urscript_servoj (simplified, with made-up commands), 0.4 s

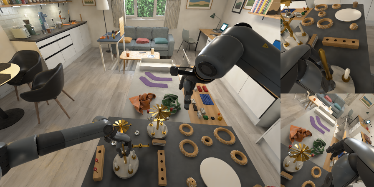R joints 66 57 -36 110 -121 96 -126, 539 -91 484, 0 0 -100, 100 0 0, 96, tips 17 -13 122, 29 106 123, 6 107 125, -18 107 121. L joints 30 60 -56 104 88 -51 -7, 448 154 119, -45 -12 -89, -61 77 20, 12, tips 17 -28 123, 24 -56 125, 6 -58 125, -13 -40 66. Torso joints 844. Base. Camera 136 15 791, 78 14 -62, 17 -98 0
right: servoj([1.1449, 0.9911, -0.6239, 1.9159, -2.1048, 1.6833, -2.1968])
right: rq_move(0)
right: set_thumb([0.017, -0.013, 0.122])
right: set_index([0.029, 0.106, 0.123])
right: set_middle([0.006, 0.107, 0.125])
right: set_ring([-0.018, 0.107, 0.121])
left: servoj([0.5188, 1.0425, -0.9761, 1.8200, 1.5283, -0.8942, -0.1166])
left: rq_move(222)
left: set_thumb([0.017, -0.028, 0.123])
left: set_index([0.024, -0.056, 0.125])
left: set_middle([0.006, -0.058, 0.125])
left: set_ring([-0.013, -0.040, 0.066])
set_torso([0.844])
set_base([0.000, 0.000, 0.0000])

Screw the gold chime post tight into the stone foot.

right: servoj([1.1447, 0.9901, -0.6249, 1.9119, -2.1055, 1.6815, -2.1992])
left: servoj([0.5794, 0.9877, -0.9911, 1.7419, 1.6010, -1.0113, -0.3081])
left: rq_move(255)
left: set_thumb([0.019, -0.055, 0.114])
left: set_index([0.023, -0.045, 0.120])
left: set_middle([0.006, -0.044, 0.118])
left: set_ring([-0.013, -0.040, 0.062])
set_base([0.000, 0.000, 0.0001])
